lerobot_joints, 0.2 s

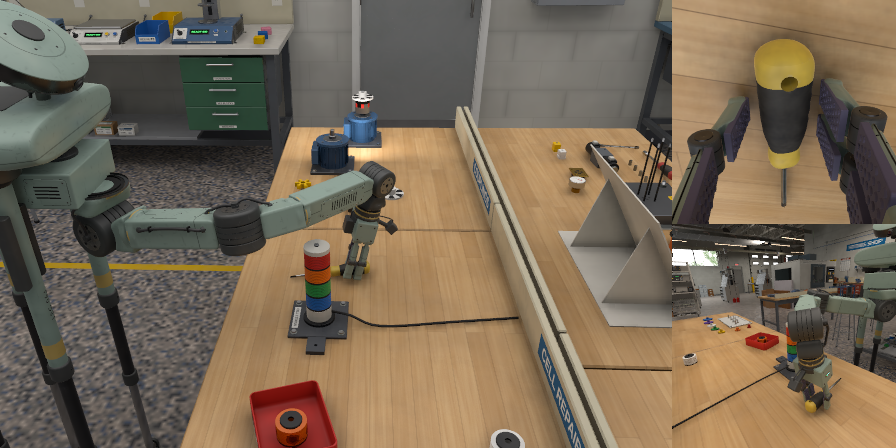R joints 24 101 -95 71 -70 101 36, 780 112 23, -24 -5 -97, 18 -98 0, 48. Torso joints 573. Base. Camera 838 -1132 848, -7 87 -49, 100 7 -2
{"j1.pos": 24.0, "j2.pos": 101.1, "j3.pos": -94.7, "j4.pos": 70.5, "j5.pos": -69.8, "j6.pos": 100.8, "j7.pos": 36.1, "grip.pos": 40, "t1.pos": 573.4, "forward.pos": 0.0, "left.pos": 0.0, "turn_left.pos": 0.0}

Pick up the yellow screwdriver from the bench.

{"j1.pos": 24.0, "j2.pos": 101.1, "j3.pos": -94.6, "j4.pos": 70.6, "j5.pos": -69.8, "j6.pos": 100.8, "j7.pos": 36.2, "grip.pos": 40, "t1.pos": 573.4, "forward.pos": 0.1, "left.pos": -0.1, "turn_left.pos": 0.0}
